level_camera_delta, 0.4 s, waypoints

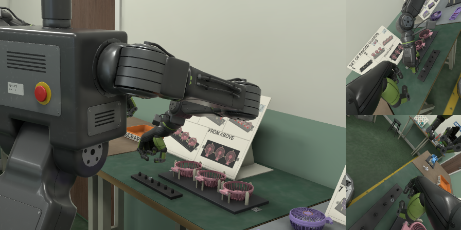R -52 493 1467, 2 100 0, -81 1 59, 11, tips 17 28 106, 17 65 108, 7 43 74, -10 40 66, -22 39 60. L -160 362 1506, 0 100 -1, -99 0 -16, 11, tips 17 -29 107, 17 -65 108, 7 -44 74, -10 -41 66, -21 -39 60. Base. Camera 555, 1 22 98, 100 -3 0

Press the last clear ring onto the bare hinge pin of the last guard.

R498512501500456501499t500500501i499500500m500500500r500500500l501500500 L500500500500500500499t500500500i500500500m500501499r500500499l500500500 B500500500
